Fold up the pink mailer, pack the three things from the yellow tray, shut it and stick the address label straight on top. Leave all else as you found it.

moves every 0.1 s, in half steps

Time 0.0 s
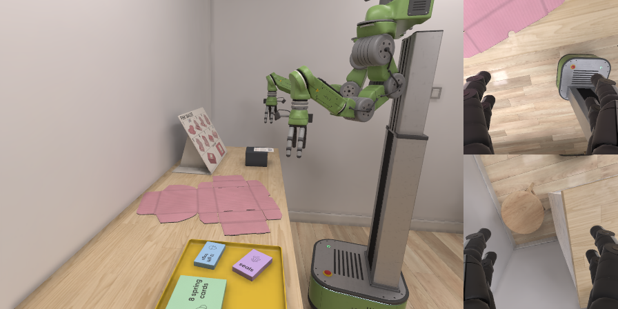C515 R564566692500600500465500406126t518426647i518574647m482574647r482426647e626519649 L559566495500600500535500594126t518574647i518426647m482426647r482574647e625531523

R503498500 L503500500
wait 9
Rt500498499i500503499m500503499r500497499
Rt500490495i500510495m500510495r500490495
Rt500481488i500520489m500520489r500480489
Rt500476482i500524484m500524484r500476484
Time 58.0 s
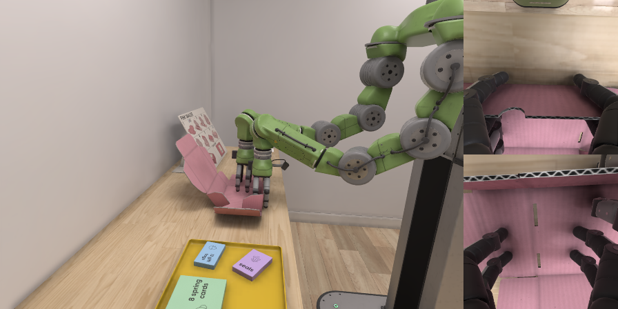C515 R511604504497600500485499401084t519450646i518550647m482550646r482450647e587554508 L525605472500600500488500401084t518550647i518450647m482451645r482553645e587562434

R506512499t500512492i500488493m500488491r500512492 Lr500494503
R503500500t500510492i500487492m500487487r500513490 Lt501500500r500493504
R499486504t500506492i500486487m500490488r500513487
R503474517500498507500t500503495i500495493m500496493r500505493 Li500499500r500491503
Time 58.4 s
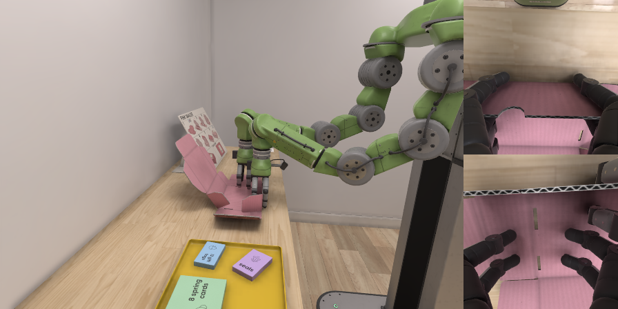C515 R512603504499600499485499401057t519463638i518536638m482533634r482465636e588554508 L524604472499600500488500401082t518550647i518451646m482448646r482553646e587562434

R506474533502498514500i500496494m500498497r500504495 Lm500501502r500491503
R505474549501498516500i500498497m500499499 Lm500502503r500490503
R500476559499498516500t500501498 Li500499501
R478490567493498510500t500503496 Li500498501r500490503
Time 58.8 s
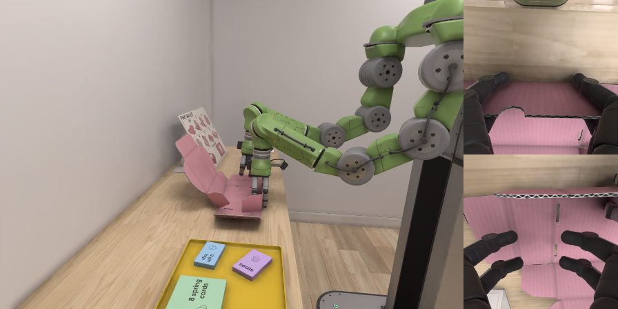C515 R514597512488599499487498401051t519465635i518532632m482531631r482469631e595556512 L524604472499600500488500401083t519550647i518451646m482448647r482553647e587562434

R454510573488498504500t500505498i500496498m500496498r500504498 Lm500503502r500489503
R443518575484498501500t500509497i500487495m500487495r500513495 Lt500498500i500505500m500504500r500493501
R443520575483498500500t500501500i500498499m500498499r500502499 Lt500493500i500512500m500509500r500489500
R441518574483498500500t500499498i500504501m500504501r500496501 Lt500489500i500517499m500516500r500483500
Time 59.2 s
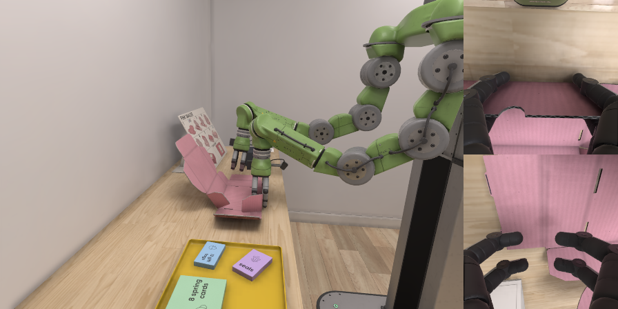C515 R504599529485598488489486402035t519472631i518524628m482523628r482477628e586553521 L524604472499600500488500401078t519548647i518454647m482448646r482553646e587562434

R440518565487498501500t500497500m500508503
R435518545497500500500 Lt500498500i500503500m500512501r500485501
R431518522504502498500 Lt500503500i500495500m500510501r500488501
R435514509508500499500 Lt500505500i500492501m500508501r500489502
